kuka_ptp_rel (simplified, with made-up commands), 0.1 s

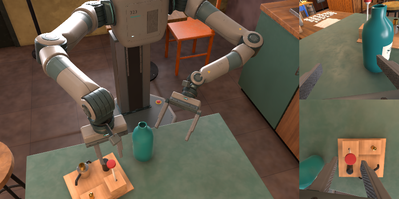R joints 105 36 -104 56 -76 91 -161, 762 -378 230, 1 3 -100, 0 -100 -3, 54. L joints 76 28 -98 110 14 -35 69, 666 -93 111, 57 -70 -43, -78 -63 0, 128. Torso joints 672. Camera 1260 -450 998, -65 28 -71, 39 92 1

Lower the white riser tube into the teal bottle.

R: PTP_REL {A1 -0.17, A2 -0.02, A3 -0.02, A4 -0.04, A5 -0.04, A6 -0.17, A7 -0.03}
L: PTP_REL {A1 -0.17, A2 -0.76, A3 -0.08, A4 0.93, A5 -0.83, A6 -1.62, A7 0.92}
